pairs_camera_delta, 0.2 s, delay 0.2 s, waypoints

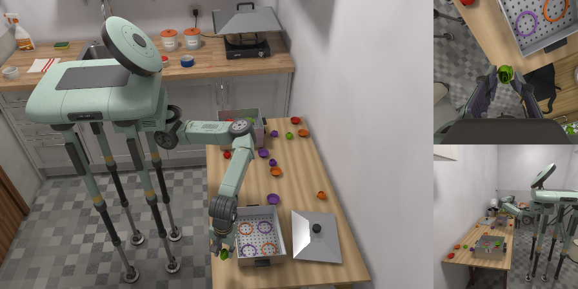R 27 378 1173, 4 75 66, 91 24 -33, 35. Base. Camera 1311, -4 -75 -66

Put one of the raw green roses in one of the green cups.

position x=+0 y=+0 z=+0 rotation rx=-0.2 ry=+0.0 rz=+0.0 grip=-2 | base forward=+0 left=+23 turn_left=+0.1
